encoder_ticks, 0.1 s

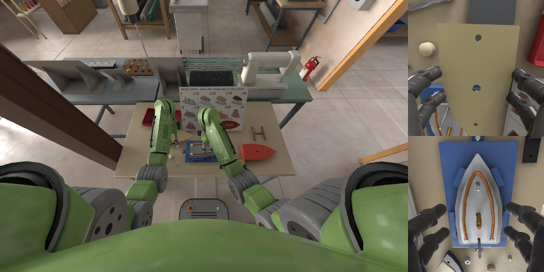R joints -25 -3 37 75 127 139 -29, 461 -19 109, 1 0 -100, -100 -2 -1, 77, tips 18 -46 147, 18 47 147, -18 47 147, -18 -47 147. L joints -3 0 38 68 130 134 -46, 517 179 101, 1 0 -100, 100 2 1, 88, tips 19 53 147, 18 -51 147, -18 -49 147, -18 50 147. Torso joints 847. Base. Head 0 60. Camera 99 1 826, 50 0 -87, 0 -100 0
1761,2015,2470,2898,3490,3626,1718,77,18,-46,147,18,47,147,-18,47,147,-18,-47,147,2019,2045,2482,2822,3532,3569,1525,88,19,53,147,18,-51,147,-18,-49,147,-18,50,147,847,0,0,2048,2048,2732

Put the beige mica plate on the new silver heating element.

1839,2001,2489,2891,3485,3632,1635,63,18,-42,147,18,35,147,-18,36,147,-18,-35,147,1943,2017,2501,2848,3507,3609,1573,73,19,42,147,18,-35,147,-18,-33,146,-18,32,147,847,0,0,2048,2049,2731
